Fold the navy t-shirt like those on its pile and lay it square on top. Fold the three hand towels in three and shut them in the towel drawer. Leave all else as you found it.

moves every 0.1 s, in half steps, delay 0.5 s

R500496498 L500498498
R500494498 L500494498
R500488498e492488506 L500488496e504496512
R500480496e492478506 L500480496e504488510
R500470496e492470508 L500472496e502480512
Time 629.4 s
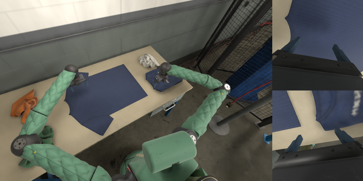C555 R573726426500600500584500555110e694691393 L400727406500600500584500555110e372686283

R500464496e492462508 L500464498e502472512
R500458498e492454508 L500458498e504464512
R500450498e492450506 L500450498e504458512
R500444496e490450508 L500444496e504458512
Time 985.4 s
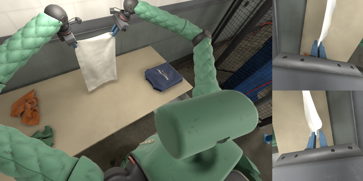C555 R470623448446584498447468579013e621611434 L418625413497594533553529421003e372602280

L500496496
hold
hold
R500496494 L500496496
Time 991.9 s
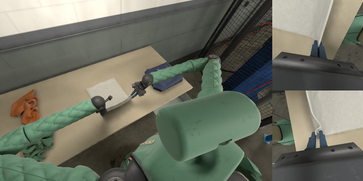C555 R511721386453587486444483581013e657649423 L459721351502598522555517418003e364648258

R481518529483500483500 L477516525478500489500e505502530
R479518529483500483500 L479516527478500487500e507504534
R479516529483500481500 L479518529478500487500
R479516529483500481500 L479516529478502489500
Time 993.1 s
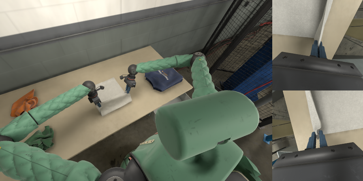C555 R500731403483588457446529579012e634652432 L446731367523596482553472420003e367650272

R487524518483496485500 L487522518478502489500
R489524518483496483500 L489526518478502489500
R487526518481498483500 L487526518478502489500
R487526516481498483500 L488526514478502489500
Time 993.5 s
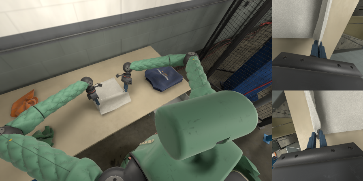C555 R496736409495583445451546574012e622654434 L442736373531589465549454426003e371654281

R488526514481496483500 L488524514478502489500
R490522510485496484500 L490524510480502489500
R494520508488498488500e440526494 L494520508484502491500
R496516506490498490495e448522494 L496514506486502494500
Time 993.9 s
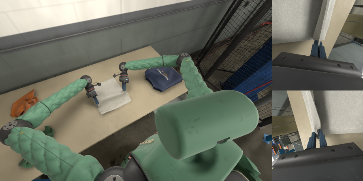C555 R493741413506575434456562565012e611659435 L440741377538579451543438434003e375658290

R496512504492498492495e452522494 L498512504490502494500
R498508500496500494495 L498508502494502496500
R500502502498500496500 L498504500496500498500e519508525
R500500500
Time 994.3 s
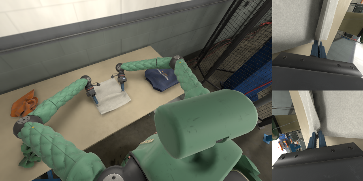C555 R491747417516564425463575555009e600665434 L437747381543567439537425444003e381665298

hold
hold
hold
hold
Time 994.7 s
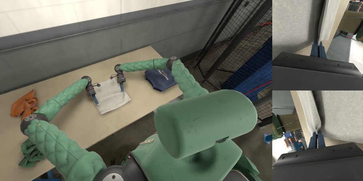C555 R490750418520559421467579551005e594668433 L437750382544561434534421449003e385669303

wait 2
R500496498500500500519 L500496498500500500519
L498496500
R500498500 L496498502
L498498502
R498498500 L498498502
hold
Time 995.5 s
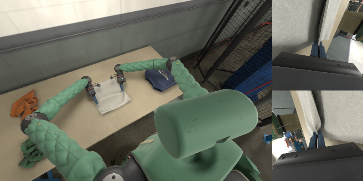C555 R490750418520558421467580550005e593668433 L436750382545561434534420450003e385668303

hold
L500496498
hold
hold
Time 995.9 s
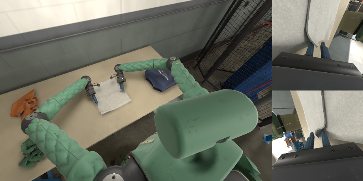C555 R490750418520558421467580550024e593668433 L436750383545561434534420450022e385668304

R498494504 L498496502
R494492510 L494494508
R489488518 L489488516
R485486527502498500503 L483484525500500500503
R479480537502498502500 L477480533502500502500
R475476543506498502503e448492498 L473478537504500504505
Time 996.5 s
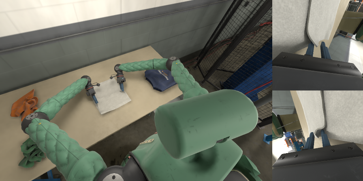C555 R489750419520558421467580550024e593668433 L435750383545560434534420450022e385668304

R471474543516496505500e452478502 L471474539512500510500
R469470539524494509503e462470503 L473472537523502515504e507470524
R473468535530494511500e470470505 L471468535527502517500e501464516
R473470533532494513500e472470505 L473470533527500517503
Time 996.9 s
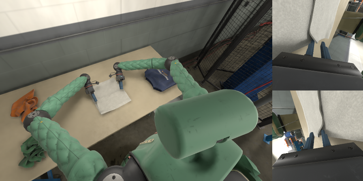C555 R487748424521559422466579550027e590668433 L432748388545560434534420450023e387668307

R473474533530494513500e474472503 L475474533529498517500
R473478531530494511504 L475480533527500517500
R473486531532494511500 L475486533527500519500
R473494531532496511500 L477494533527500519503
